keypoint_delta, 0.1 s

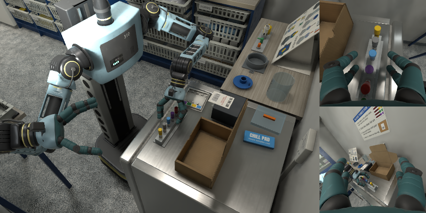R -194 491 353, 97 12 21, 14 42 -90, 112, tips 19 -66 131, 19 66 131, -19 66 131, -19 -66 131. L 5 783 598, -25 74 -62, -93 0 37, 65, tips 19 40 131, 19 -41 131, -19 -42 131, -19 42 131. Base. Camera 855, -4 76 64, 100 5 0

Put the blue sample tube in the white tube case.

R500500500500500500500500500 L500500500532500487469499513t500478501i500513501m500500500r500500500
